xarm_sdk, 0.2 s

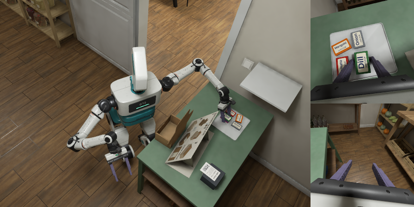R 515 -300 136, 71 0 -71, 0 -100 0, 80. L 386 626 21, 38 13 -92, 33 -95 0, 69. Base. Camera 1073 -485 1666, -51 32 -80, 45 89 7
right.set_servo_cartesian([515.5, -299.9, 136.0, -179.9, -44.9, 0.0])
right.set_gripper_position(533)
left.set_servo_cartesian([385.8, 625.9, 21.0, -179.7, -23.7, 18.9])
left.set_gripper_position(458)
base.move(0.0, 0.0, 0.0)

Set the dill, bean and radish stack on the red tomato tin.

left.set_servo_cartesian([385.5, 626.3, 20.3, -179.8, -23.8, 19.0])
left.set_gripper_position(252)
base.move(-0.2, 0.0, 0.0)
